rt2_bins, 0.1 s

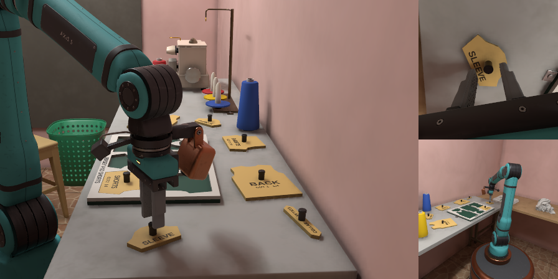R 436 -344 46, 0 0 -100, -50 87 0, 36. Camera 515 -1068 430, 2 95 -32, 100 -2 2

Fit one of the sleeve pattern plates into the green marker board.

0 128 128 124 128 128 128 172
